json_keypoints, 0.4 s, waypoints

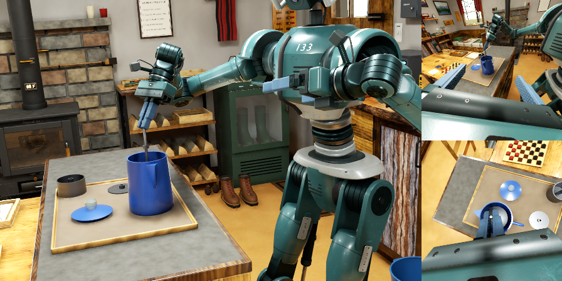R 515 -139 250, 52 19 -83, 33 -94 0, 6. L 349 291 360, 23 -95 -21, -93 -16 -32, 110. Base. Camera 956 1094 525, -45 -86 -25, -88 48 -7
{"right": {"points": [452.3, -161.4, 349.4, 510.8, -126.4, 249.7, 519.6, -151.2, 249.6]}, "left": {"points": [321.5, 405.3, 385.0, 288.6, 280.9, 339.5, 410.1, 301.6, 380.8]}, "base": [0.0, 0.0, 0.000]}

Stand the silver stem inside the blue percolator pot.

{"right": {"points": [452.2, -160.6, 269.8, 511.6, -128.6, 170.1, 518.3, -147.5, 170.1]}, "left": {"points": [321.5, 405.3, 384.9, 288.7, 280.9, 339.4, 410.2, 301.7, 380.7]}, "base": [0.1, 0.0, 0.000]}
